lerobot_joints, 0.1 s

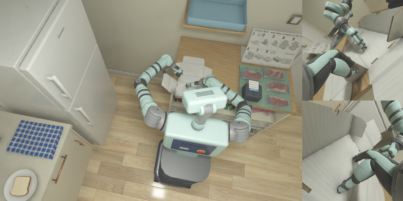R joints 54 33 -52 95 88 -70 -13, 472 -3 892, 18 1 -98, 3 100 2, 81, tips 13 -11 103, 18 89 104, 3 90 105. L joints 62 43 -50 71 129 -82 -40, 542 128 930, 0 -8 -100, 3 100 -8, 0, tips 13 -35 104, 18 -44 105, 2 -44 105. Torso joints 280. Base. Camera -345 170 2250, 43 9 -90, 18 -98 -1
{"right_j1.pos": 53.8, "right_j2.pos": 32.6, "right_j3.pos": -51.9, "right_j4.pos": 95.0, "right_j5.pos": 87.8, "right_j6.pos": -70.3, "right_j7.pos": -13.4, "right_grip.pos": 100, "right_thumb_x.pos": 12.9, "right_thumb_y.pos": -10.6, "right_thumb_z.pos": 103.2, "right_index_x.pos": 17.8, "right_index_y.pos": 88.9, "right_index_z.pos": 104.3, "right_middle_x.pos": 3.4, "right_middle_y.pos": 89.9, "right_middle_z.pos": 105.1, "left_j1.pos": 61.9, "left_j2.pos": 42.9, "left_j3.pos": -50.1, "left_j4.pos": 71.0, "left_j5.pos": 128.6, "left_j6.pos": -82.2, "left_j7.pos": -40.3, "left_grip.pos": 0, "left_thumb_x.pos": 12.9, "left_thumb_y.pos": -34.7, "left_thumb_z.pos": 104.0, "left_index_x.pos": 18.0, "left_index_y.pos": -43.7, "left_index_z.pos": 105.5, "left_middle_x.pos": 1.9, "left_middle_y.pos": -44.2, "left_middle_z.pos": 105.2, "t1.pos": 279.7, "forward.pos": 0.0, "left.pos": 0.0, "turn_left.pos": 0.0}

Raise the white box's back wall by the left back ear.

{"right_j1.pos": 53.9, "right_j2.pos": 32.3, "right_j3.pos": -52.3, "right_j4.pos": 94.4, "right_j5.pos": 87.6, "right_j6.pos": -70.6, "right_j7.pos": -13.1, "right_grip.pos": 90, "right_thumb_x.pos": 14.5, "right_thumb_y.pos": -7.8, "right_thumb_z.pos": 104.1, "right_index_x.pos": 18.2, "right_index_y.pos": 89.1, "right_index_z.pos": 104.2, "right_middle_x.pos": 3.5, "right_middle_y.pos": 84.2, "right_middle_z.pos": 106.1, "left_j1.pos": 61.7, "left_j2.pos": 43.6, "left_j3.pos": -50.1, "left_j4.pos": 72.5, "left_j5.pos": 128.0, "left_j6.pos": -81.8, "left_j7.pos": -39.9, "left_grip.pos": 0, "left_thumb_x.pos": 18.1, "left_thumb_y.pos": -69.1, "left_thumb_z.pos": 83.1, "left_index_x.pos": 15.1, "left_index_y.pos": -20.3, "left_index_z.pos": 92.4, "left_middle_x.pos": 4.8, "left_middle_y.pos": -31.0, "left_middle_z.pos": 98.0, "t1.pos": 279.5, "forward.pos": -0.1, "left.pos": -0.1, "turn_left.pos": 0.0}
